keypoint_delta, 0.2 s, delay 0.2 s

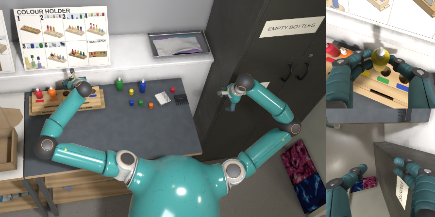R 444 1304 933, -6 97 25, -19 -26 95, 53, tips 0 -36 145, 12 34 147, -12 34 147. L -299 1381 1054, -37 65 67, 87 -1 49, 27, tips 0 22 145, 12 -22 146, -12 -22 146. Base. Camera 1526, 9 83 55, 99 -11 0

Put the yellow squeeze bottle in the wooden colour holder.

R500500500501501496499499505t500501500i500500500m500500500 L462532494483500491510500504t500490497i500507498m500509497 B500500500
